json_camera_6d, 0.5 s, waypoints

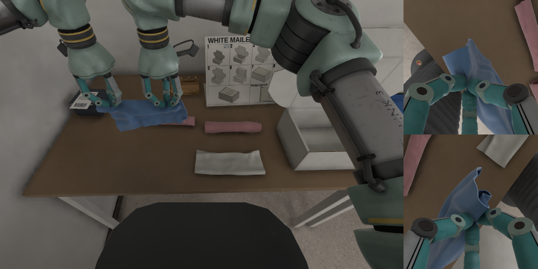R -96 -92 479, 0 64 77, 0 77 -64, 5, tips 0 -5 145, 11 8 147, -10 8 147. L -246 -93 478, 0 64 77, 0 -77 64, 4, tips 0 5 145, 10 -8 147, -10 -8 147. Base. Head 0 50. Camera 578, 0 -64 -77
{"right": {"position": [-0.096, -0.092, 0.479], "rotation": [1.000, -0.004, 0.000, 0.003, 0.766, -0.643], "gripper": 0.005, "thumb": [0.000, -0.005, 0.145], "index": [0.011, 0.008, 0.147], "middle": [-0.010, 0.008, 0.147]}, "left": {"position": [-0.246, -0.093, 0.478], "rotation": [-1.000, -0.001, 0.001, 0.001, -0.769, 0.639], "gripper": 0.004, "thumb": [0.000, 0.005, 0.145], "index": [0.010, -0.008, 0.147], "middle": [-0.010, -0.008, 0.147]}, "base": [0.000, 0.000, 0.000], "head": [0.001, 0.872]}

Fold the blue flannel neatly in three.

{"right": {"position": [-0.096, -0.118, 0.448], "rotation": [1.000, -0.004, -0.001, 0.003, 0.765, -0.645], "gripper": 0.000, "thumb": [0.000, -0.001, 0.143], "index": [0.010, 0.005, 0.146], "middle": [-0.010, 0.005, 0.146]}, "left": {"position": [-0.246, -0.118, 0.448], "rotation": [-1.000, -0.001, 0.001, 0.002, -0.769, 0.640], "gripper": 0.000, "thumb": [0.000, 0.002, 0.143], "index": [0.010, -0.005, 0.147], "middle": [-0.010, -0.005, 0.146]}, "base": [0.000, 0.000, 0.000], "head": [0.001, 0.872]}
